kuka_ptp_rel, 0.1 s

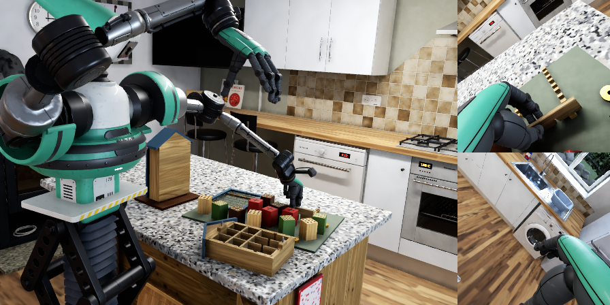R joints 121 22 -78 94 -96 100 -109, 431 7 526, 0 0 -100, 100 0 0, 96, tips 15 -12 123, 21 106 124, 4 106 125, -13 107 122, -28 104 102. L joints 24 86 -53 86 46 -64 107, 354 647 57, 1 0 -100, -5 -100 0, 6, tips 15 -36 124, 23 -58 125, 6 -56 126, -9 -40 66, -21 -39 59. Torso joints 404. Base. Camera 797 -815 608, -43 87 -23, 89 45 5

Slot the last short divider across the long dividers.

L: GRIP(0.0)
L: SET_thumb({thumb_x 0.0, thumb_y -1.7, thumb_z 0.0})
L: SET_index({index_x 0.0, index_y 1.5, index_z 0.0})
L: SET_middle({middle_x 0.0, middle_y 1.9, middle_z -0.9})
